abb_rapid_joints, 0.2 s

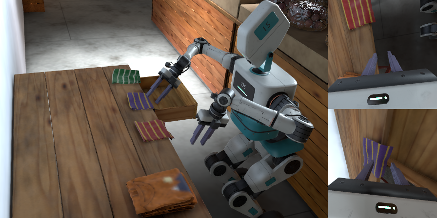R joints 93 72 -88 126 -118 58 -33, 535 -253 810, 69 19 -69, -71 -1 -71, 64. L joints 126 60 -106 105 -72 81 -47, 486 258 881, 27 -20 -94, -96 -1 -28, 40. Torso joints 142. Base. Camera 1077 1447 1864, -29 -80 -53, -95 30 6
T_ROB_R: MoveAbsJ [92.8,72.5,-88.2,126.0,-118.5,58.4,-33.0], vmax, fine, tool0;
T_ROB_R: g_MoveTo 63.8;
T_ROB_L: MoveAbsJ [126.4,60.3,-106.5,105.0,-71.6,80.6,-47.0], vmax, fine, tool0;
T_ROB_L: g_MoveTo 40.3;
Set_torso [142.4];
Set_base [0.0,0.0,0.0];

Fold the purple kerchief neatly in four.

T_ROB_R: MoveAbsJ [91.3,71.4,-89.0,124.6,-120.1,57.3,-32.9], vmax, fine, tool0;
T_ROB_R: g_MoveTo 67.6;
Set_base [0.2,0.0,0.0];
